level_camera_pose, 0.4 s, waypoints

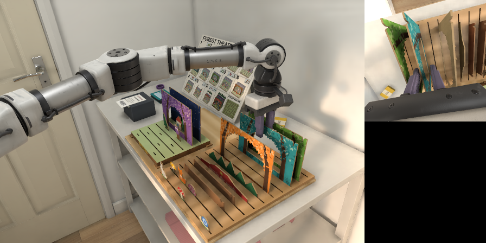R 196 443 674, 0 100 -1, -86 0 -51, 25. Base. Camera 591, -5 50 86, 100 9 0
R549611418500600499414500449025 B500500500

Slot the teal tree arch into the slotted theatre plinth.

R549611418500600499414500450000
